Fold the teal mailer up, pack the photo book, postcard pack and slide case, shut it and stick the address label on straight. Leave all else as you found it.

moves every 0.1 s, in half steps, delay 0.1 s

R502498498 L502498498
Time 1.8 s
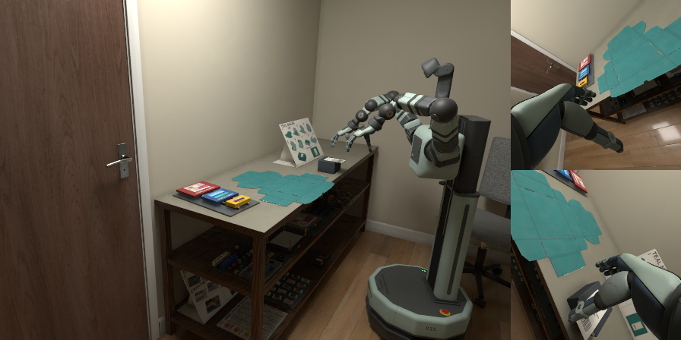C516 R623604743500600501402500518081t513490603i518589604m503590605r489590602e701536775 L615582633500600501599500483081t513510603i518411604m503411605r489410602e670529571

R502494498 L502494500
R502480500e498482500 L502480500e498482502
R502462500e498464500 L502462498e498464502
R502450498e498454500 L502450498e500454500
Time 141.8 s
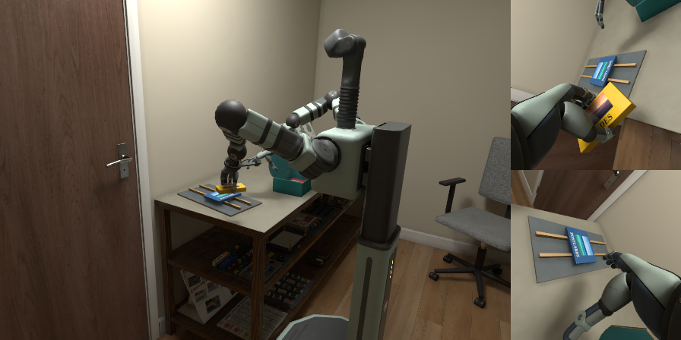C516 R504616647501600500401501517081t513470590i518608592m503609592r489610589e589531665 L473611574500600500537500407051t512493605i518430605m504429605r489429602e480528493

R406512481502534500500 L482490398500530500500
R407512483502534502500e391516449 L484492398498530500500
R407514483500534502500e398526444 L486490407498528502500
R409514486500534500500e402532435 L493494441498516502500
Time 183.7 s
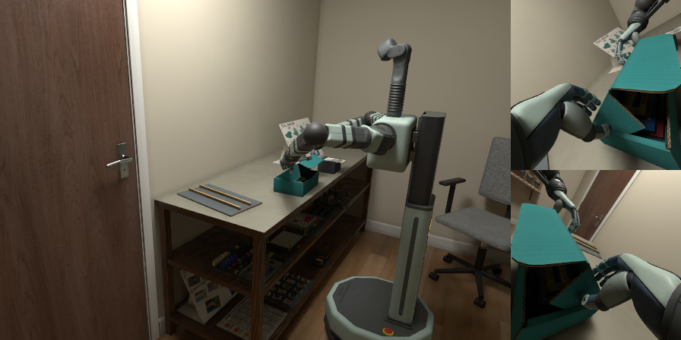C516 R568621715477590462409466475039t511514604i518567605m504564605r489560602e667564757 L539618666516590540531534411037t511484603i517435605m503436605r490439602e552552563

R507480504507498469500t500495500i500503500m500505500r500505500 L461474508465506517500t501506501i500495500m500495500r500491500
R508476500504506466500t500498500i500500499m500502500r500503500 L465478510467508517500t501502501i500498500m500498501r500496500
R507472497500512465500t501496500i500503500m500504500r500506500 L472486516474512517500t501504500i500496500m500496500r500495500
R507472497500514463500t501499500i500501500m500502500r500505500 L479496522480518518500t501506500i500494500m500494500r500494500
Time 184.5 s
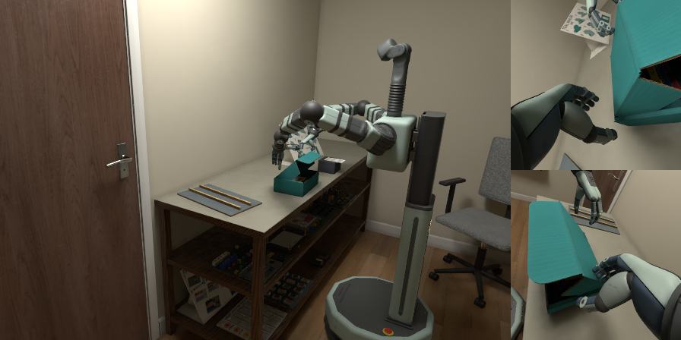C516 R572611716520592466403513480051t512508604i518573605m504571605r489571602e653548753 L526614673496600506505507400062t513497604i518422605m503423605r489423602e551536586

R505476495500514463500t501495500i500503500m500505500r500505500 L499524539500534518500
R504478491502514466500t500493500i500505500m500507500r500507500 L499524539500534516500
R504482484503520478500t500491500i500508500m500509500r500509500 L499524539500534516500
R502486480506530491500i500505500 L499526539498534516500i500499500r500499500
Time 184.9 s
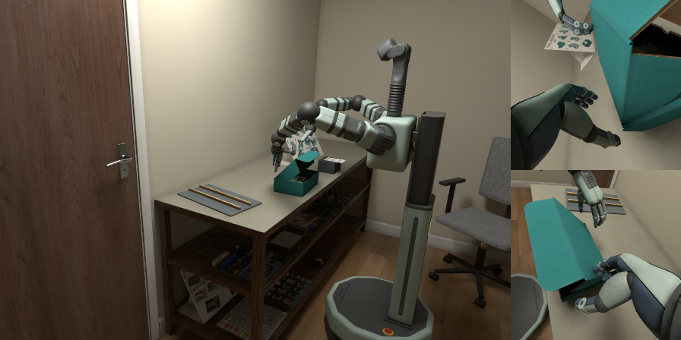C516 R573607716537585463407536488057t513505605i517575605m504574605r489574602e643541748 L525618680486599507482505402073t512504604i518418605m503418605r489418602e550539597

R501490476508536500500e505504503 L504532536499528514500e497532549
R500492471508536502500m500501500 L510542529500518510500t500501500m500499500
R499494467507536504500 L514556522501510506500i500499500r500499500
R498494465508536502500m500499501 L517562516m500499500
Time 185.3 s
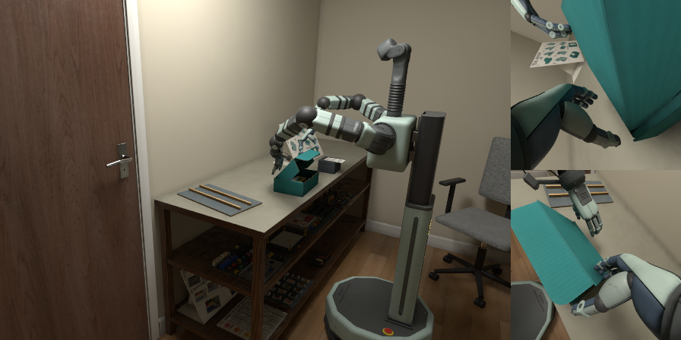C516 R573604712534585459410541510072t512497604i517581605m504582605r489582602e644540748 L525625688477597510461501408074t512504604i518417605m503418605r489417602e550544606

R498494465508538502500m500498501 L513544507
R499496467508536502500 L506516501
R501496476506524501500
Rm500497500
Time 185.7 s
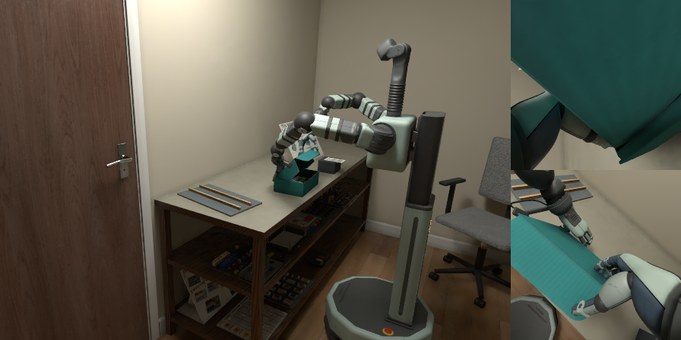C516 R572603704519588457416538540072t512497604i517581605m503583605r489582602e642538746 L527635692476596511458500409076t512505604i518416605m503417605r489416602e550550610

Lt501500500
hold
hold
R502500498
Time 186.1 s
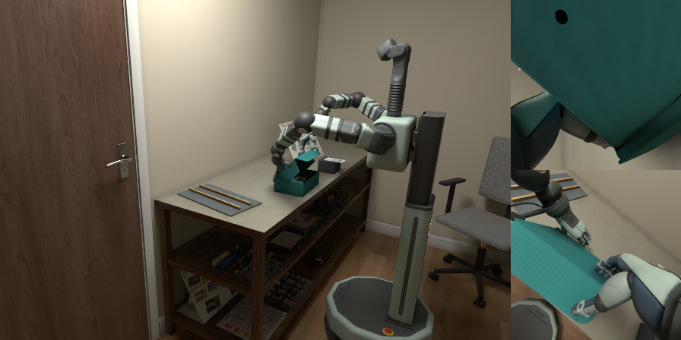C516 R571603703517589457418537543071t512497604i517581605m504581605r489582602e641537745 L527635691476596511458500409076t512505604i518416605m503417605r489416602e550550610

hold
hold
Lt502501501
R503500497
Rm499500500
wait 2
R501512476506500512500 Lt502498500
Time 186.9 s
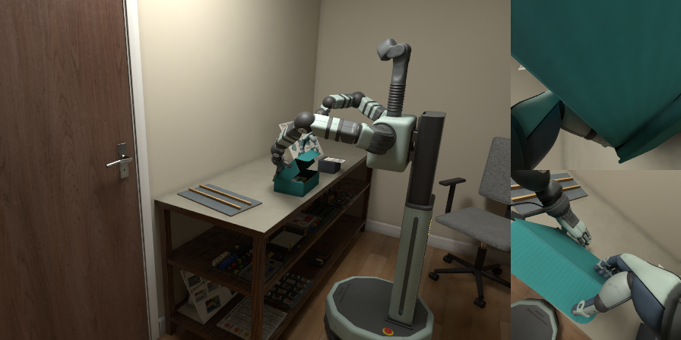C516 R571603703517589457418537543071t512497604i517581605m503581605r489582602e641537745 L527635691476596511458500409078t512507604i518416605m503417605r489416602e550550610

R500522453514500522500
R501526441517498526500m501500500
R500524445517500526500e465512484
R495522458513500523500m501499500e467514484 Lt500500501
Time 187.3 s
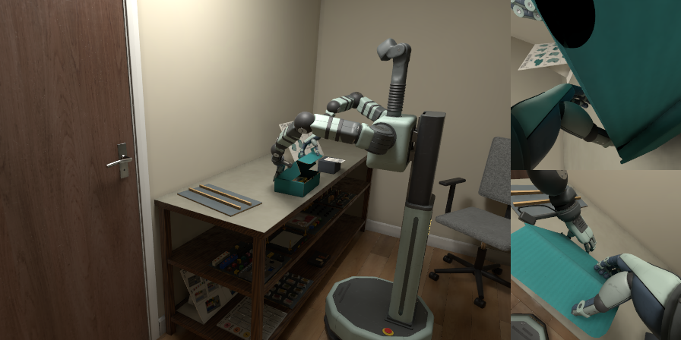C516 R571607695504594466413520545072t512497604i517581605m503582605r489582602e638537744 L527635691476596511458500409076t514505604i518416605m503417605r489416602e550550610

R491520475512500521500 Lt499500500
R489516485512500521500 Lt499500500
R489516487510500519500r501499500 Lt499500500
R482522496508500512500
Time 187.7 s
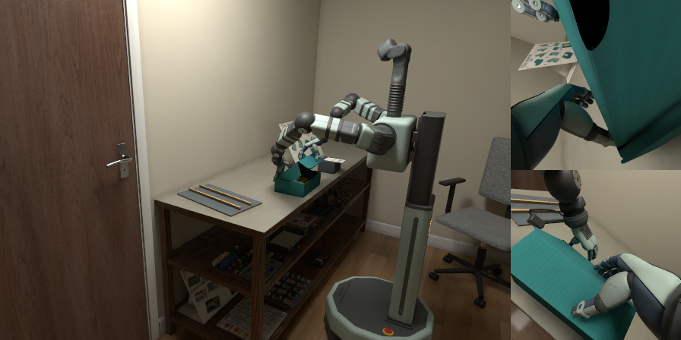C516 R568611690488596474411502546072t512496604i517581605m504581605r489582602e632539740 L527635691476596511458500409076t513504605i518416605m503417605r489416602e550550610

R477528509502500502500
R470526516494500490500
R467522517488502479500t502503501r499500500
R477522513488500481500t502505501
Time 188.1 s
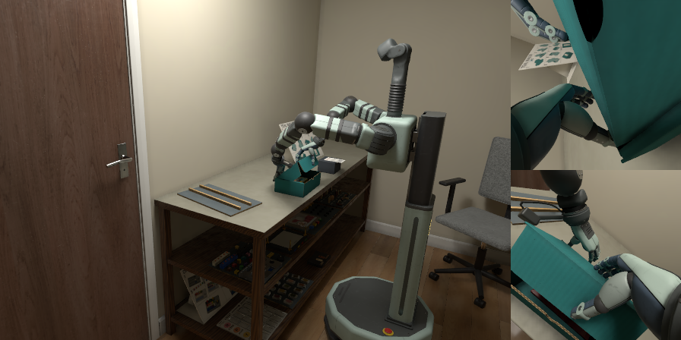C516 R563616691490596473411504546076t512493604i517581605m504582605r490582602e630543740 L527635691476596511458500409076t513505605i518416605m503417605r489416602e550550610

R488524506494500490500t502507502
R502530500503500505500t502509502m499498501
R509540496511500517500t502510502r499498500
R511544496511502523500t502512502m499496501e494540507
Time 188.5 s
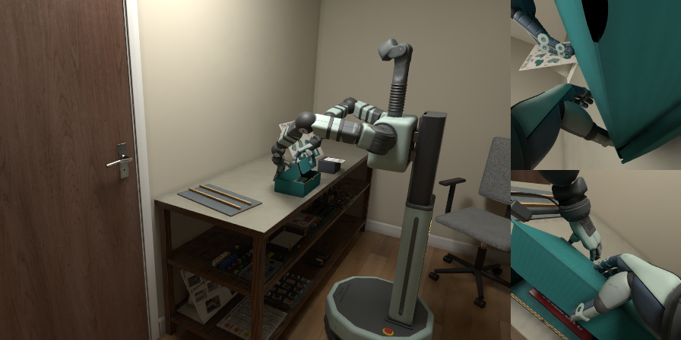C516 R561620692491596473411504546079t512491603i518581605m504584605r490584602e629545740 L527635691475596511458500409076t512505605i518416605m503417605r489416602e550550611

R511544496511502523500t502512502r499497501e494546507
R511540496510500521500t502512502m498494501e495540505
R511536498507500514500t502512502m498493501r499496501e497532503 Lt502501500
R506526499503502507500m498492501r499495501e500524502 Lt503501499
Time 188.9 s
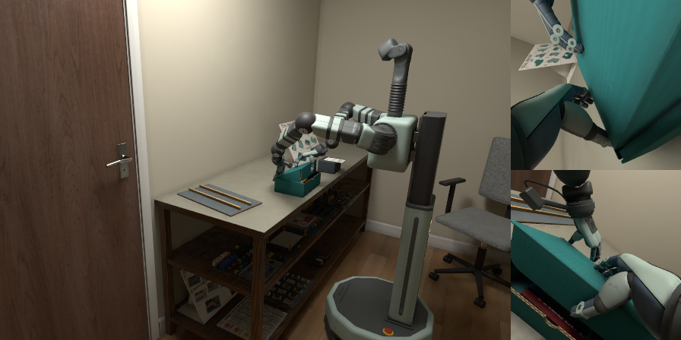C516 R563625691471594483413482545076t513495604i518582605m504585605r490584601e628552741 L527635691476596511458500409076t511505605i518416605m503417605r489416602e550550611

Rt501512502m498491501
Rr499494502 Lt504501499
R502512502495500493500m498489502r499493502 Lt503502500
Rt501512502
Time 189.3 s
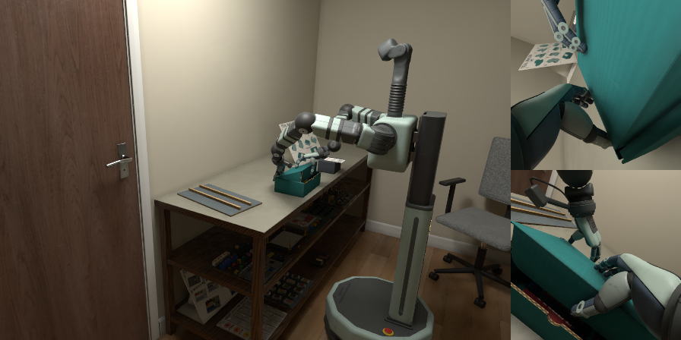C516 R564626691467593485414477545075t513496604i518582605m504586605r490585601e627554741 L527635691476596511458500409075t512504604i518416605m503417605r489416602e550550611

Rm498488501r499492502 Lt503503500
Rm498487501r499491502
R502516502497502495500t501509502i500498501m498494501r499495501 Lt504502500
R503518503498502498500t500510501i500495501m499496500r500497501
R504520501498500498500t500509501m500497500r500498500 Lt504501500
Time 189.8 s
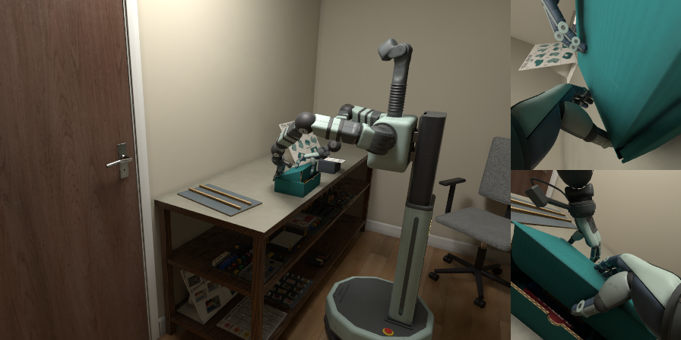C516 R564626691467593485414476545075t513497604i518582605m504586605r490585602e627554741 L527635691476596511458500409077t512505604i518416605m503417605r489416602e550550611

R504520501498500498500
R504516501497500497500t501507501
Rt502507501r499496501
Rm499495501 Lt503499500
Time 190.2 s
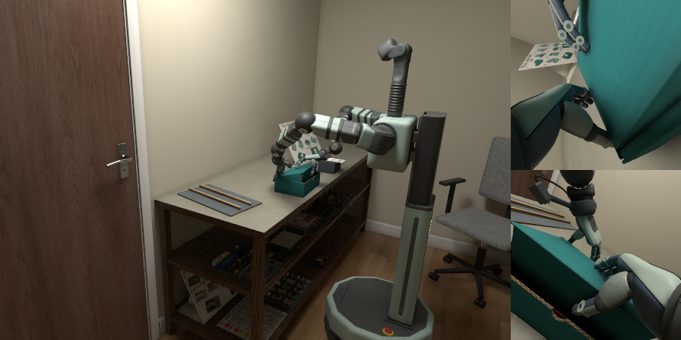C516 R564628691463592486415473544074t512498604i518582605m504587604r490586601e627556741 L527635691476596511458500409077t513506604i518416605m503417605r489416602e550550611

Rr499495501
R502510500496500491500
R509504496491500484500
R519498490487500477500
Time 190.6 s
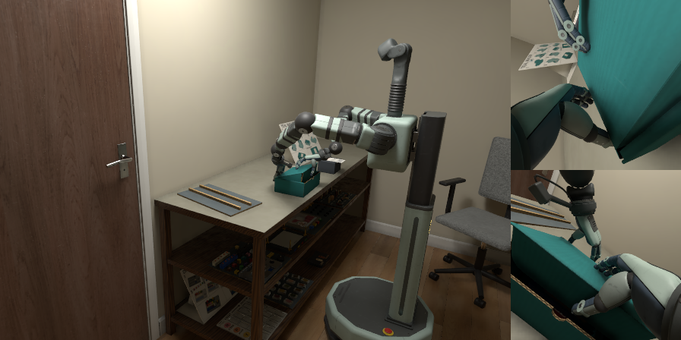C516 R564628691464592486414473544074t512498604i518582605m505587604r490586601e627556741 L527635691476596511458500409076t513505604i518416605m503417605r489416602e550550611

R523492487486502472500
R528492486488502471500m499493501r499494502e501480496 Lt499500500
R525500487489500475500t500508501i500496501m499494501r500495501e502492500 Lt497500500
R519512490488500479500t499507500i500497500
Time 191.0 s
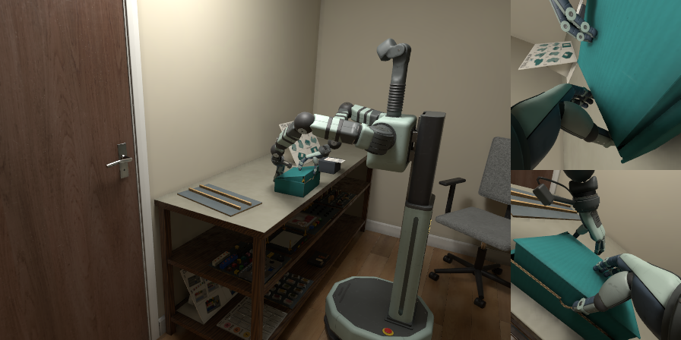C516 R569626688480596479412492546067t514503605i518578606m504586605r490585602e626551740 L527635691476596511458500409076t515505604i518416605m503417605r489416602e550550610

R512518494490500481500t499494499i500504499m500495500r500497500
R509518498489500483500r499497501
R507512497492500488500m500494500r499497501
hold
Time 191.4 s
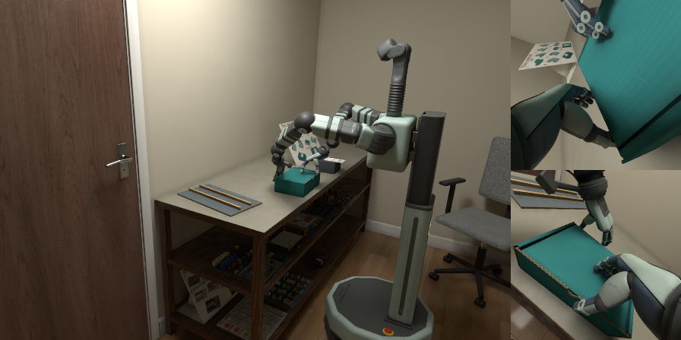C516 R571629687491596472411505546069t513500605i518580605m504582605r490584602e627552741 L527635691476596511458500409076t513505604i518416605m503417605r489416602e550550610

R502500498502500502500t500498500m499500500r499496501
R500500500m500502500r499495501
Rr499495501
hold
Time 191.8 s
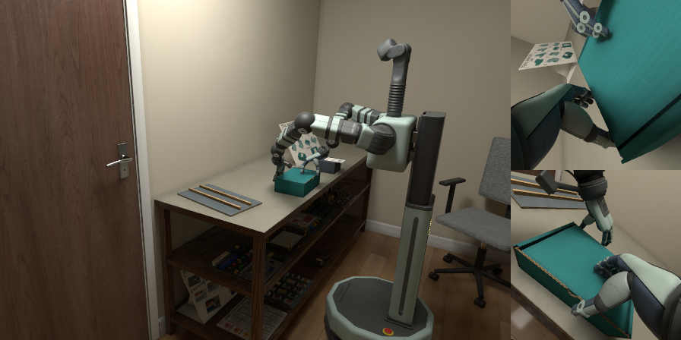C516 R571629687491596473411504546071t512497605i518581605m503581605r490582602e627552741 L527635691476596511458500409076t513505604i518416605m503417605r489416602e550550610

hold
R504506499494500492500
R505510497491502488500
R507512497492502488500
hold
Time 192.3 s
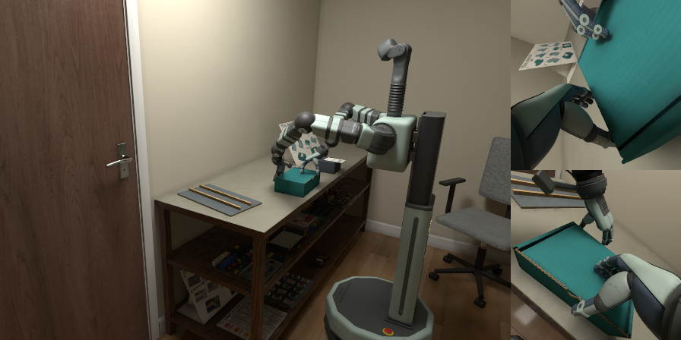C516 R571629687493595470412508547072t512497605i518581605m504581605r490582602e628552741 L527635691476596511458500409076t513505604i518416605m503417605r489416602e550550610

R505514497r498495501
hold
R505508497 L500492500
R505474497m499501501r497495502 L498462502
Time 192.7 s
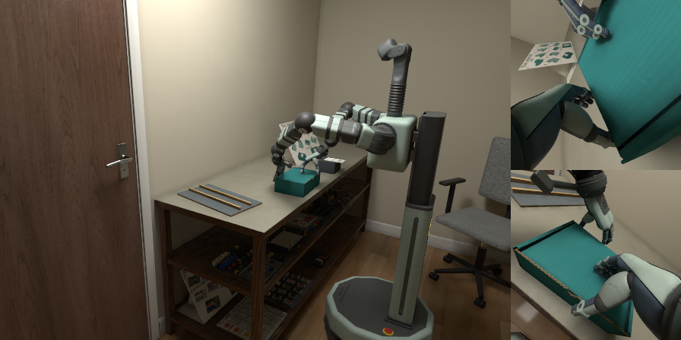C516 R571629687494595470412509547072t512497605i518581605m504581605r491583601e628551741 L527635691476596511458500409076t513505604i518416605m503417605r489416602e550550611

R505434497497500497500 L496428501
R503408503500500502500r499500500e524446503 L497412497
R508412510502498502500t500501500m500499500r501502499e533452509 L501416486500496500500t500499500i500501500m500501500r500501500
R510442535508484502500t500505501i500497501r502503499e550478526 L511440461499476494500
